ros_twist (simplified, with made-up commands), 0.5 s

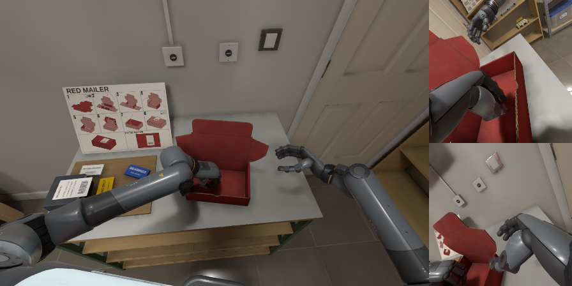R 545 -166 961, -4 94 -34, 100 4 0, 52, tips 16 13 123, 27 81 125, 6 81 125, -16 81 121. L 463 78 858, -1 0 -100, -50 86 0, 5, tips 17 -36 123, 24 -58 125, 6 -57 124, -14 -58 121. Base. Head 9 50. Camera 125 11 1516, 64 10 -76, 15 -99 0

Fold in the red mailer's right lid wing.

right_twist: {linear: {x: 0.172, y: 0.056, z: -0.015}, angular: {x: 0.00, y: 0.00, z: 0.00}}
right_gripper: {position: 0.052}
right_thumb: {thumb_x: 0.000, thumb_y: 0.000, thumb_z: 0.000}
right_index: {index_x: 0.000, index_y: 0.000, index_z: 0.000}
right_middle: {middle_x: 0.000, middle_y: 0.000, middle_z: 0.000}
right_ring: {ring_x: 0.000, ring_y: 0.000, ring_z: 0.000}
left_twist: {linear: {x: 0.008, y: -0.002, z: -0.066}, angular: {x: 0.00, y: 0.00, z: 0.00}}
left_gripper: {position: 0.007}
left_thumb: {thumb_x: 0.000, thumb_y: 0.002, thumb_z: 0.000}
left_index: {index_x: 0.000, index_y: -0.002, index_z: 0.000}
left_middle: {middle_x: 0.000, middle_y: -0.003, middle_z: 0.000}
left_ring: {ring_x: 0.000, ring_y: 0.000, ring_z: 0.000}
cmd_vel: {linear: {x: 0.000, y: 0.000}, angular: {z: 0.000}}
head: {pan: 0.00, tilt: 0.00}
